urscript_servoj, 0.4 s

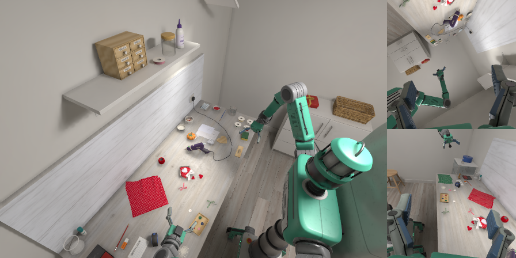R joints 152 21 -45 124 61 -89 19, 351 -381 464, 34 90 -29, 93 -37 -4, 116. L joints 131 39 18 89 37 -63 39, 559 250 464, 8 -95 -30, 95 -2 32, 116. Torso joints 444. Base. Camera 407 582 1386, 24 -68 -70, -93 -36 3
servoj([2.6577, 0.3713, -0.7790, 2.1724, 1.0659, -1.5455, 0.3258]) # right
rq_move(0) # right
servoj([2.2871, 0.6876, 0.3112, 1.5544, 0.6385, -1.0984, 0.6778]) # left
rq_move(0) # left
set_torso([0.444])
set_base([0.000, 0.000, 0.0000])

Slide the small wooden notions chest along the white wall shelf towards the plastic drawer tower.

servoj([2.6398, 0.3863, -0.7720, 2.1708, 1.0676, -1.5371, 0.3078]) # right
servoj([2.2713, 0.6855, 0.3103, 1.5542, 0.6451, -1.0955, 0.6603]) # left
set_torso([0.484])
